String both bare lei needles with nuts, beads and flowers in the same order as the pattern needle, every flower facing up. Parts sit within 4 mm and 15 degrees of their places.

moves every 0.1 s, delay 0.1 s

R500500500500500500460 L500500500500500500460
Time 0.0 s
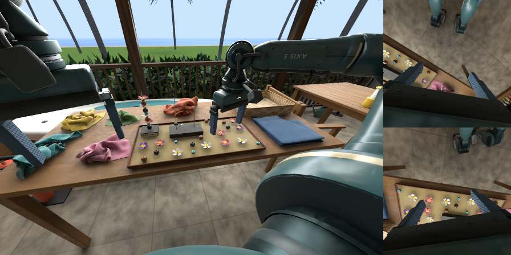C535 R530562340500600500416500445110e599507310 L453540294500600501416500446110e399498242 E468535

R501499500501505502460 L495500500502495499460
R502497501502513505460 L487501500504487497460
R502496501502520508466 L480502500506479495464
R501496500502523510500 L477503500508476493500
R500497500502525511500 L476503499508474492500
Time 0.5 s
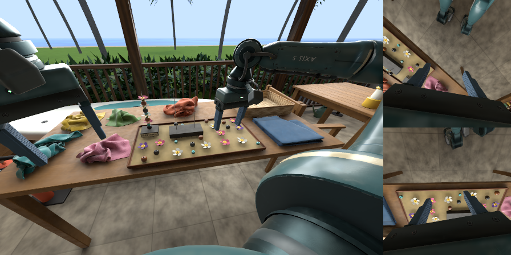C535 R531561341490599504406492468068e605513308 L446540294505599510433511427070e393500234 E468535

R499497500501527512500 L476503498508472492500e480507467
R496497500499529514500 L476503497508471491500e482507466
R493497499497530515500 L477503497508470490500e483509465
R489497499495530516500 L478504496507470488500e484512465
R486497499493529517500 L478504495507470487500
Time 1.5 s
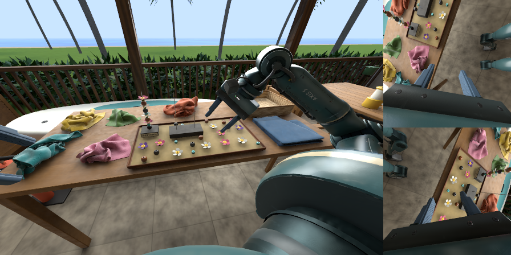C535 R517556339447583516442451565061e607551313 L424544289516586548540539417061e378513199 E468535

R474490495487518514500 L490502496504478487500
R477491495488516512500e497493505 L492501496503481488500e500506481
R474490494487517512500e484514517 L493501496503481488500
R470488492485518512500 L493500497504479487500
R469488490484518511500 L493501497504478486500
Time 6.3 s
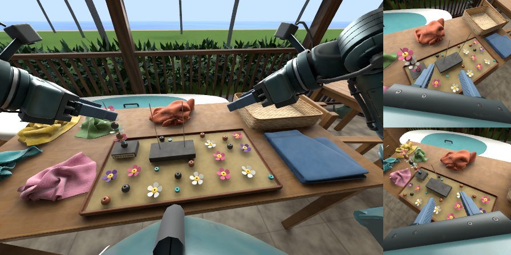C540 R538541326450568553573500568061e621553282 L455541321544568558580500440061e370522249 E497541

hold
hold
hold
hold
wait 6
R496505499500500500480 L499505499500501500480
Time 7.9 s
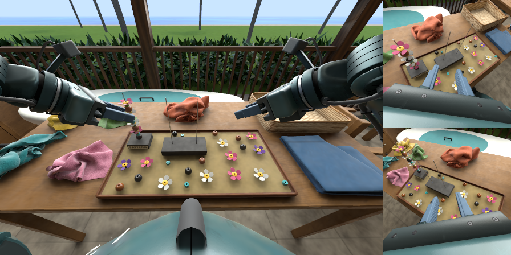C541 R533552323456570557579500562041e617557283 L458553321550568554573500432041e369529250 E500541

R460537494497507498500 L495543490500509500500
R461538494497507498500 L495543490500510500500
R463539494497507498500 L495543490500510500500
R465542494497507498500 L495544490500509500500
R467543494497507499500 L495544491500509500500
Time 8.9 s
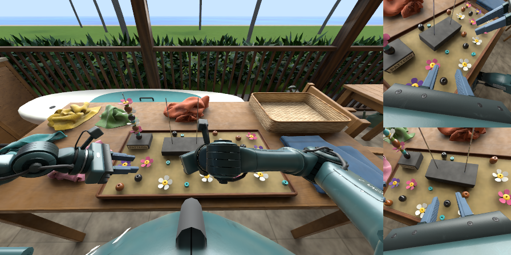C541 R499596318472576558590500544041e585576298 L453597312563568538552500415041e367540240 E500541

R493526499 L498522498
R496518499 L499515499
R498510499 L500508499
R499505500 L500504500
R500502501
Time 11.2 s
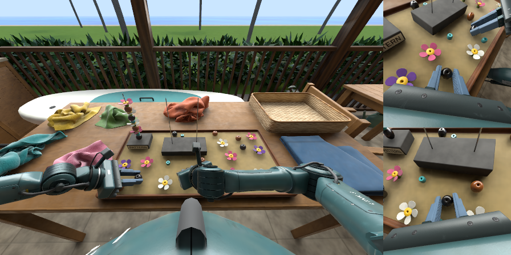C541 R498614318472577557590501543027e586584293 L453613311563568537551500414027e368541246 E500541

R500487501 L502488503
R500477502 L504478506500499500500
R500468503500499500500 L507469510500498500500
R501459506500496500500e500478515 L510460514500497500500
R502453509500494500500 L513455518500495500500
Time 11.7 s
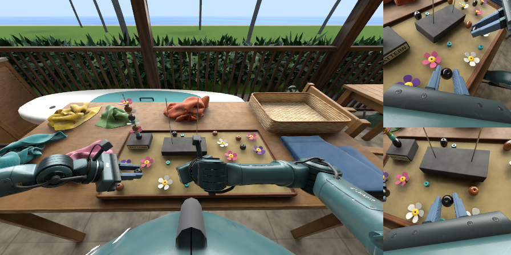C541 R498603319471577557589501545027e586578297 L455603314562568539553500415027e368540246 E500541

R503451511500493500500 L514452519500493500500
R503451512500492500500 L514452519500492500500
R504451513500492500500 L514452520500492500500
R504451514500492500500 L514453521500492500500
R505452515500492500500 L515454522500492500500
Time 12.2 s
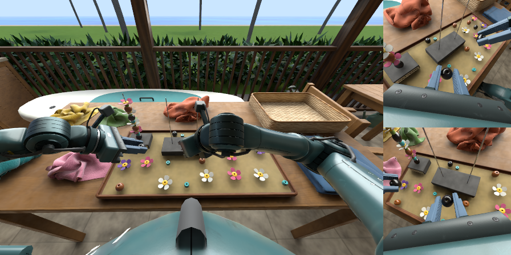C541 R499577325464577553583500556027e588563303 L462577324557568546563500422027e370534257 E500541

R506452517500492500500 L516454522500491500500
R507453519500494500500 L517455523500491500500e516474530
R508454521500496500500 L518456526501492500500e518472529
R509458525 L519460528501493500500e522473530
R509463530 L521464530500494499500e525476530
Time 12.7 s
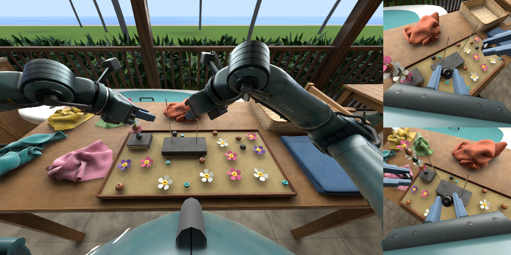C541 R503552335458577549576500565027e588549307 L471554337549568554574500432027e379521273 E500541

R508475532 L521473529500496499500e524480526
R506489531 L519483527500497500500
R503500523 L514494520
R502505515 L509501514
R500506507 L504503507
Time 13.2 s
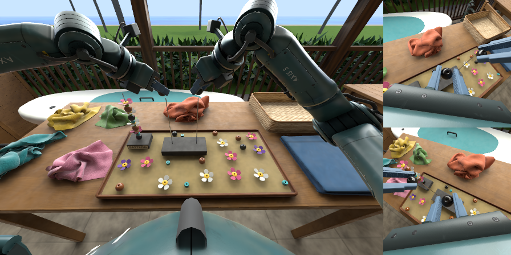C541 R506544349458577548576500565027e587546307 L480544349546569556578500437027e389514283 E500541

R500504503 L502503503
hold
L500501500
hold
hold
hold
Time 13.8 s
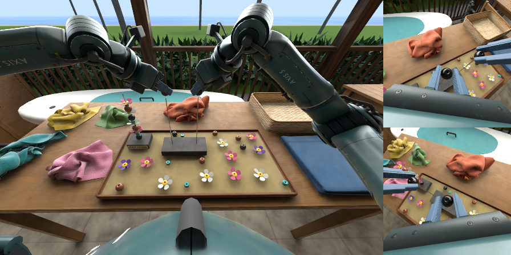C541 R506545350458577549576500565027e588547307 L481545351546568557578500437027e389515284 E500541

R500501500
R500503500 L499502500
R499505500 L499505499
R499505500 L500506499
R500505499 L500506500
R500506499 L500506500
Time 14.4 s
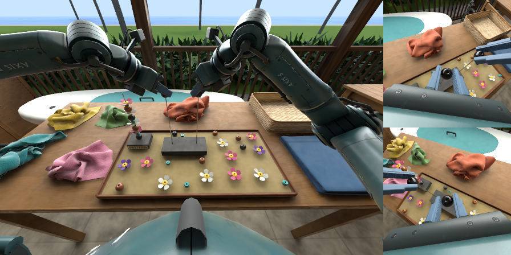C541 R506548350458577549576500565027e588548307 L481547351546568557578500437027e389515284 E500541

R500506500 L500506500
L500504500
hold
hold
hold
R500508500 L500508500
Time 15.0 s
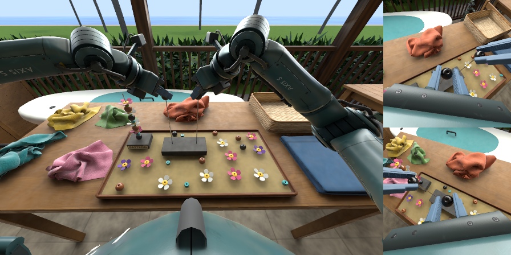C541 R506549350458577549576500565027e588549307 L481549351546568557578500437027e389516284 E500541

R500518500 L500517500
R500529500502499502500 L500529500
R500537500504499503500 L500538500
R500546500505500504500 L500547500e498517504
R500551500504500504500 L500552500e498521505
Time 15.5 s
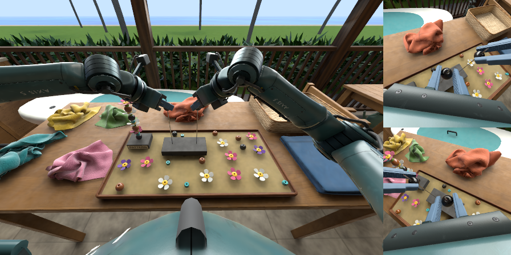C541 R506565350455573552576500565027e593560302 L481565351546568557578500437027e388523286 E500541

R500555500503500503500 L500554500e499525506
R500556500 L500556500e500527506
R500556500 L500556500e503528507
R500554500 L500554500e503530506
R501546500e501514490 L500546499e503526504
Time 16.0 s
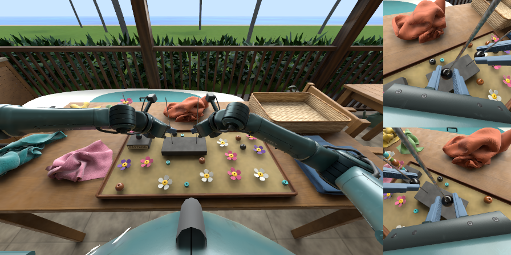C541 R505593350453570554576501565028e597575293 L481594351546568556577500437028e389537289 E500541

R501537500e501515489 L499537500e503522503
R500523500e499510492 L500523500e502515501
R500516499 L500515500501500500497e502510501
R500507500 Le502504501
L500502500500500500500
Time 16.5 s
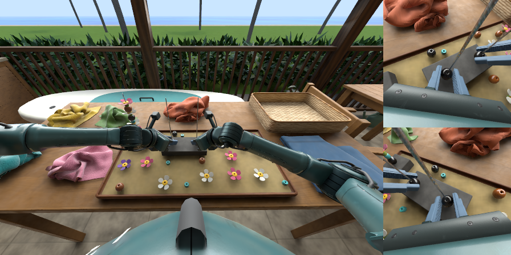C541 R506606350453570554576501565027e598579289 L481606350546568557577500437027e390544290 E500541

R500499500500500500497 L500499500
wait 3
R500500500
hold
hold
R500500500500500500509 L500500500500500500509
hold
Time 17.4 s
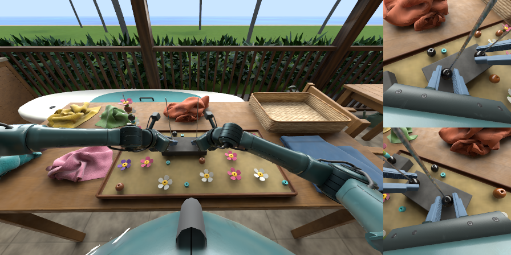C541 R506606350453570554576501565028e598579289 L481606350546568557577500437027e390544290 E500541

hold
hold
R501497499
R503492497 L499499499
R503482495500499500500 L498498498
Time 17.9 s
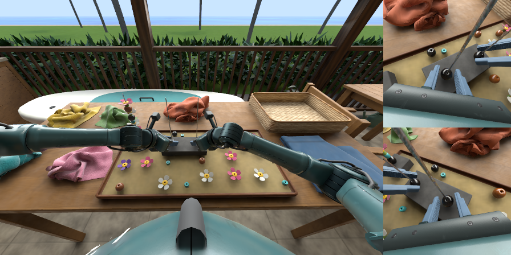C541 R506604350453570554576501565036e598579289 L481606350546568557577500437036e390544290 E500541

R502471495500496500500 L497497496
R500460498500492500500 L496496495
R497453500500489500500 L495496494500501500500
R494448502500486500500 L496496493
R491447504500483501500 L496496492
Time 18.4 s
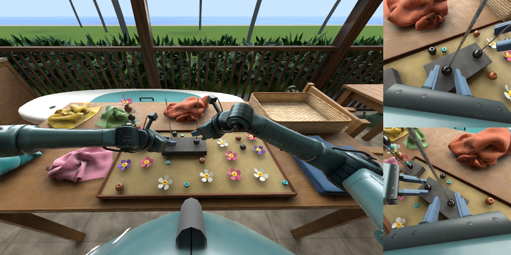C541 R505583349445570546565500576036e600569294 L479604348547568556577500436036e387543287 E500541

R490449505501482501500 L496495492500501500500
R490451506501481501500 L496496492
R489453508500481501500 L496496492500501500500
R488455509500481501500 L497496491500501500500
R487456510500482501500 L497497491500501500500
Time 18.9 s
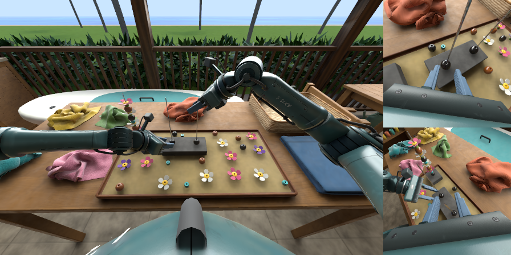C541 R500558352432569526536500593036e593556303 L477602343548568556576500435036e384542284 E500541

R486456512501482501500 L497498491500501500500
R483459517501482501500 L498498491500502500500
R479466523501482500500 L499498491
R479488524500483500500 L500498490
R484519521500485501500 L500499490500501500500
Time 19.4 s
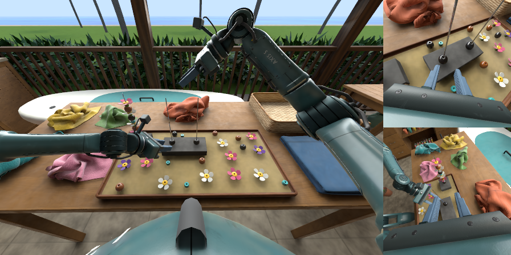C541 R491540362427568503504500600036e574541312 L476600338549568555574500433036e382542281 E500541

R491545516500488501500 L501500490500502500500
R496553511501491501500 L501500491
R498554506501495500500 L502500490e498499498
R499554504 L502501490500501500500e499498499
R500554503 L503502490
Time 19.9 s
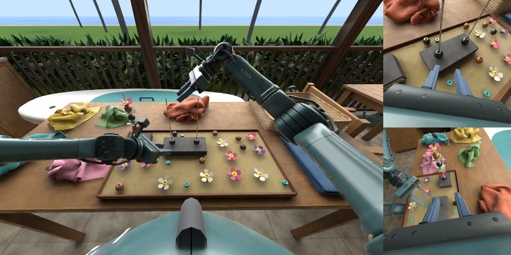C541 R488565367426567493490499599036e567552312 L477600333550568554573500432036e381541279 E500541

R500554503 L503503491500501500500
R500554502 L503505492500501500500
R500554501 L503506493
R500550501 L502507495500501500500
R500543500 L502507497
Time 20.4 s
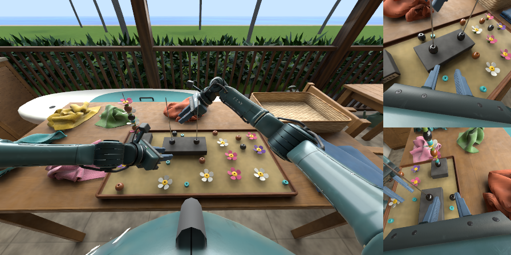C541 R488593368426567493490499600036e567565308 L478602329551568553572500430036e381544279 E500541

R500532500 L501506499
R500522500 L500504499
R500513500 L500503500
R500507500
R500503501
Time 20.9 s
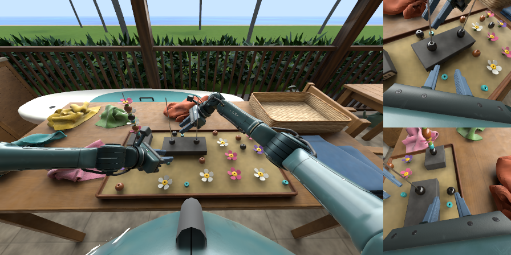C541 R488603368426567493490499600036e565569307 L478605329551568553572500430036e381545279 E500541

hold
R500500500
hold
hold
R500511499500500500496 L500510499499500500496
R499520499 L500520499
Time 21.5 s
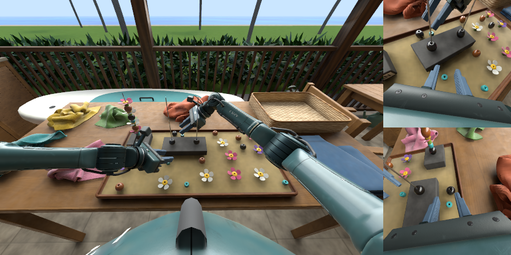C541 R488605368426567494490499600036e565570307 L478606329551568553572500430033e381546280 E500541

R499522499 L500522500500500499496
R500515500500500500496 L499516500500500499496
R500510499 L499509500500500500496
R500505500500500500496 L500505500500500500496
R500502500 L500502500500500500496
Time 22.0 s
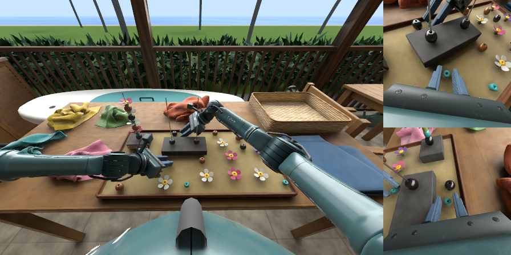C541 R488613368426567493490499600024e563572306 L478613329552568552572499430024e382551279 E500541

R500500500500500499496 L500501500500500500496
L500500500500500500496
R500500500500500500496 L500500500500500500496
L500500500500500500496
R500500500500500500496 L500499500
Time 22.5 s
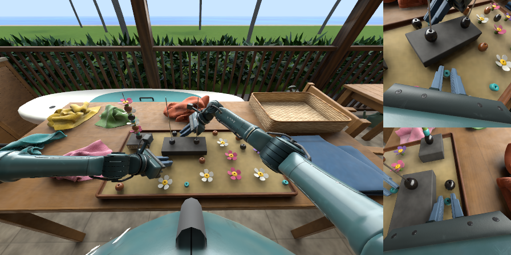C541 R488613368427568493490499600017e563572306 L478614329552568552572499430017e382551279 E500541

R500499500
R500497500 L500497500
R500493501 L500495500
R500487501 L500492500e499491501
R499475501 L500486500
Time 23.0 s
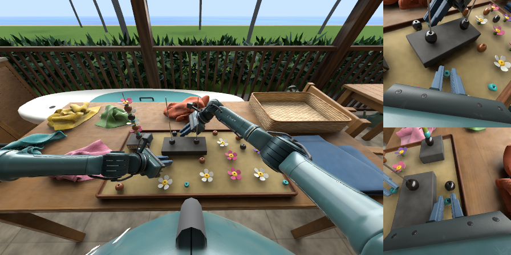C541 R488610368427568493490499600017e564571306 L478612329552568552572499430017e382549279 E500541

R499464502 L501478500
R498454504 L501472500
R497448505 L501467500500499500500
R497445506500502500500 L501465500
R496444507500505500500 L501464501500499500500e499479501
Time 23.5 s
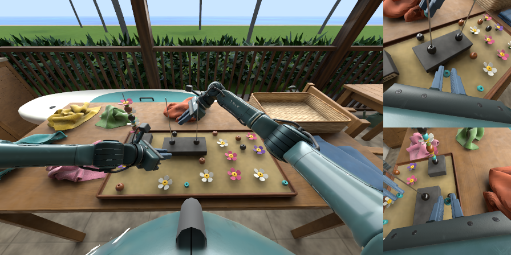C541 R486587370427568494491499600017e565561310 L479597329551568553572499431017e380542279 E500541

R496444508500510501500e503479505 L502465502500499500500e500478500
R496444507500514501500e505481504 L502465503500498500500e502479499
R498445506500516500500 L501466503e501481499
R498444505500518500500 L501465504500499500500
R500446503500519500500 L501465505500499500500
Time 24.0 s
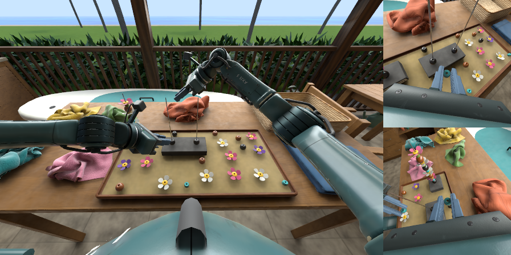C541 R485557373427568512516500599017e568548312 L479579330550568554574499433017e380531278 E500541

R502448501500519500500 L502465506500498500500
R504450497500519500500 L502466507
R507452492500520500500 L501466508500499500500e504482500
R513457484500520500500 L501466510500499500500e504482500
R519463476499519501500 L501467512501498500500e505483501
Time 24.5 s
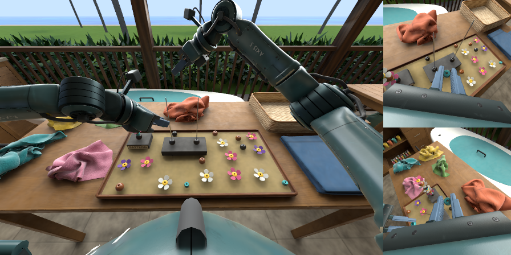C541 R488532370436568536549499587017e574535312 L480561334548568555576499434017e382522278 E500541

R526477467499518501500 L502468514
R531493462499518500500 L502469517500499500500
R531515464499516500500 L501472521500499500500
R528530470499514500500 L501476524500499500500
R519538481499509500500 L500485524
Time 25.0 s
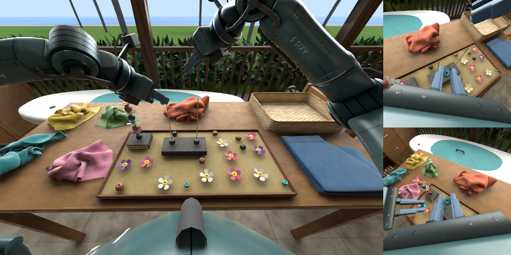C541 R502532352449567554572500569017e591535306 L480545343547568556577500436017e386516281 E500541

R511537491499505499500 L500494522500499500500
R505529498 L500502516
R502520501 L500506510
R500512501 L500505504
R500506500 L500503501
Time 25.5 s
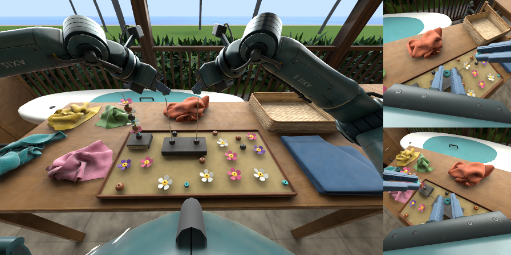C541 R506545350452568555575500566017e596542303 L480545351547568557577500437017e389516284 E500541

R500502500
L500501500
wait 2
R500500500500500500507 L500500500500500500507
R500502500 L500502500
R500505500 L500505500
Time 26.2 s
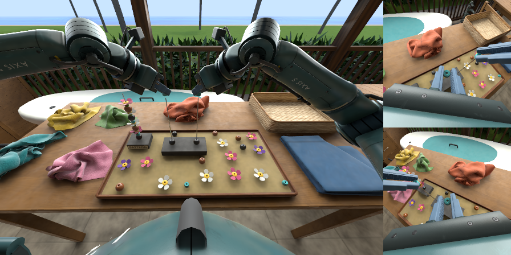C541 R506546350452568555575500566017e597543303 L480546351546568557577500437017e389517284 E500541

R500506500 L500506499
R500506500 L500506499
R500506500 L500506500
R500506500 L500506500
hold
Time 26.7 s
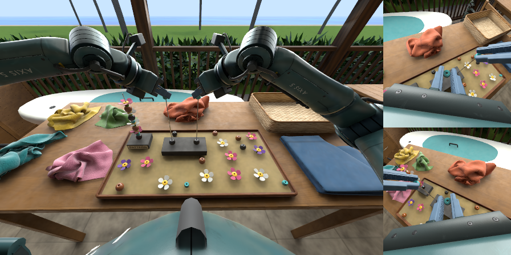C541 R505549350452568555575500566017e597544303 L480549351547568557577500437017e388518284 E500541

hold
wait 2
R500507500 L500507500
R500516500 L500515500e499503500
R500526500 L500526500e498507501
R500533500 L500534500e498511502
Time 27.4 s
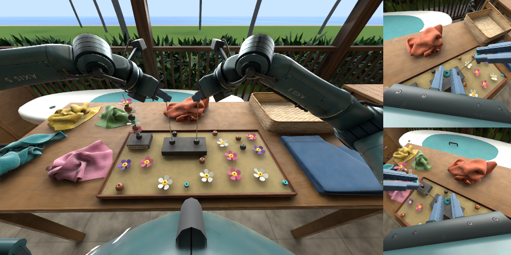C541 R506554350452568555575500566017e598548302 L480553351546568557577500437017e388520285 E500541

R500541500 L500543500
R500547500 L500547500
R500549500 L500549500
R500549500 L500549499
R500549500 L500549499e503523506
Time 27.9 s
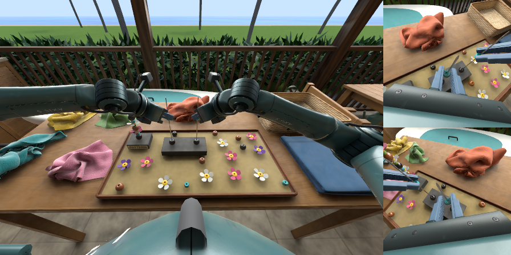C541 R505576350452568555575500566017e601560297 L480577351547568557577500437017e388531287 E500541

R500548500 L500548500e504522506
R500542499 L500541500
R500533499 L500533499
R501521500 L500521500
R501513500 L500513500
